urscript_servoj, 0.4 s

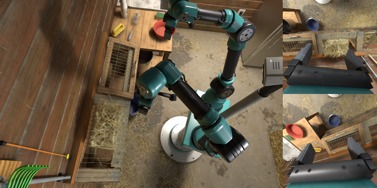R joints -31 13 72 -18 105 28, 491 -200 1400, 0 0 -100, 0 100 0, 94. L joints -28 9 75 -18 105 25, 472 242 1400, 0 0 -100, 0 100 0, 94. Camera 427 527 2135, 10 -39 -92, -94 -34 4
servoj([-0.5454, 0.2302, 1.2509, -0.3073, 1.8340, 0.4901]) # right
rq_move(0) # right
servoj([-0.4953, 0.1603, 1.3081, -0.3158, 1.8301, 0.4370]) # left
rq_move(0) # left

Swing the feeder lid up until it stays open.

servoj([-0.5451, 0.2281, 1.2841, -0.3235, 1.7970, 0.4337]) # right
rq_move(16) # right
